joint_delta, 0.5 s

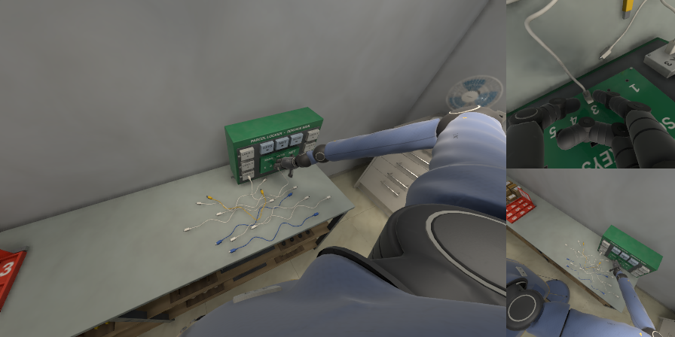R joints 76 73 -117 105 -9 -22 42, 764 -500 122, 65 14 -75, 30 85 42, 0, tips 0 -28 170, 15 12 178, -15 -25 119. Torso joints 932. Base. Head -24 47. Camera 130 -42 927, 62 -27 -73, -40 -92 0

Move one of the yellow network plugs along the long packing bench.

R518562520600459479464500t500499500i500500500m500500500 B500500500
